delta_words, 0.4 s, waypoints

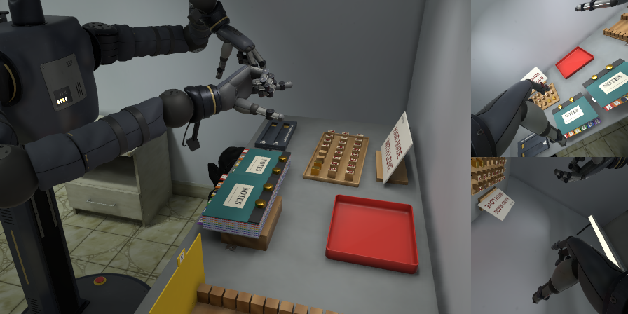R 92 281 815, 97 10 -22, 24 -27 93, 72, tips 15 -12 123, 16 105 124, 6 43 75, -10 40 66, -21 39 60. L 5 321 1126, 0 100 0, -95 0 32, 96, tips 15 12 123, 24 -105 124, 6 -106 125, -10 -40 66, -22 -39 60. Base. Camera 1433, -1 45 89, 100 2 0

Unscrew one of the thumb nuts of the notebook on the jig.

R right 11 down 99 away 21 tipaway 24 cw 14 tipleft 28 open 1t500500500i501500500m500500500r500500500l501500499 L down 1t500500500i500500500m500500500r500500501l501500500 B500500500
